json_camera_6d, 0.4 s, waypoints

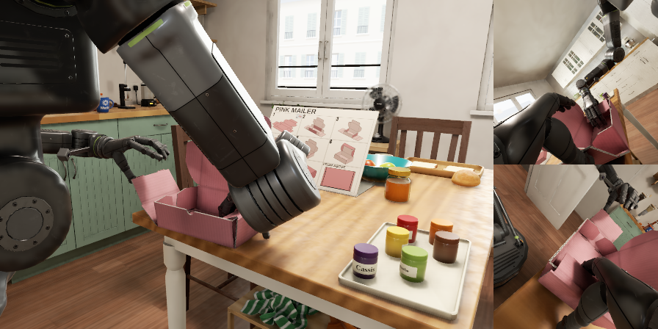R -7 152 844, 2 96 28, -89 -11 45, 96, tips 16 -11 123, 21 99 126, 4 107 125, -13 107 122, -28 105 102. L -253 16 916, 70 71 -5, -62 64 45, 96, tips 15 9 123, 21 -106 124, 4 -106 126, -13 -107 121, -28 -104 102. Base. Camera 353, 1 -97 -22
{"right": {"position": [-0.007, 0.152, 0.844], "rotation": [-0.461, 0.259, -0.848, -0.887, -0.111, 0.448], "gripper": 0.096, "thumb": [0.016, -0.011, 0.123], "index": [0.021, 0.099, 0.126], "middle": [0.004, 0.107, 0.125], "ring": [-0.013, 0.107, 0.122], "little": [-0.028, 0.105, 0.102]}, "left": {"position": [-0.253, 0.016, 0.916], "rotation": [-0.352, 0.283, -0.892, -0.619, 0.645, 0.449], "gripper": 0.096, "thumb": [0.015, 0.009, 0.123], "index": [0.021, -0.106, 0.124], "middle": [0.004, -0.106, 0.126], "ring": [-0.013, -0.107, 0.121], "little": [-0.028, -0.104, 0.102]}, "base": [0.000, 0.000, 0.000]}

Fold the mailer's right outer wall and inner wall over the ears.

{"right": {"position": [-0.006, 0.154, 0.843], "rotation": [-0.461, 0.260, -0.849, -0.887, -0.104, 0.450], "gripper": 0.096, "thumb": [0.015, -0.012, 0.123], "index": [0.020, 0.095, 0.127], "middle": [0.004, 0.107, 0.126], "ring": [-0.012, 0.107, 0.122], "little": [-0.028, 0.105, 0.102]}, "left": {"position": [-0.296, 0.043, 0.945], "rotation": [-0.309, 0.230, -0.923, -0.605, 0.701, 0.378], "gripper": 0.096, "thumb": [0.015, 0.010, 0.124], "index": [0.021, -0.106, 0.124], "middle": [0.004, -0.106, 0.126], "ring": [-0.013, -0.108, 0.121], "little": [-0.028, -0.105, 0.102]}, "base": [0.000, 0.000, 0.000]}
